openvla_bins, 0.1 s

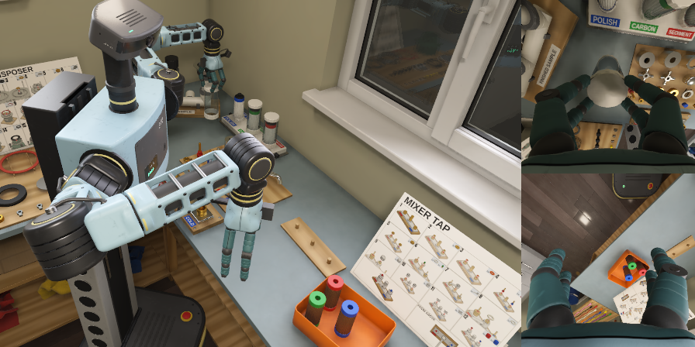R -37 145 867, -8 77 63, 17 -61 77, 112, tips 19 -66 131, 19 66 131, -19 66 131, -19 -66 131. L -192 -347 1711, -8 77 63, 67 51 -54, 43, tips 19 28 130, 19 -31 131, -19 -29 131, -19 27 130. Base. Camera 1061, 8 -77 -63

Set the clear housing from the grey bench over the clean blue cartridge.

128 128 128 128 128 128 255 128 128 128 128 128 128 128 128 128 128 128 128 139 114 129 130 105 110 63 128 128 128 128 128 128 128 128 128 128 128 128 128 128 128
